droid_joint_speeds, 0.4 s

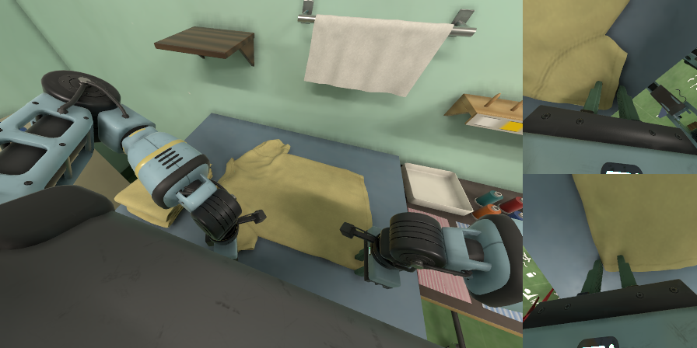R joints 108 47 -109 128 -110 74 -5, 358 -185 14, 1 0 -100, 100 1 1, 28. L joints 117 37 -124 139 66 -68 45, 281 153 14, -1 0 -100, -88 -47 1, 28. Torso joints 422. Base. Head 20 52. Camera 176 26 523, 58 21 -78, 35 -94 0

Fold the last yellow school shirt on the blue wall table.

[0.01, -0.02, 0.01, -0.04, 0.03, 0.01, -0.03, 0.84, 0.00, 0.02, 0.00, -0.02, 0.00, 0.01, -0.04, 0.83, 0.000, 0.000, 0.000, 0.000, 0.00, 0.00]
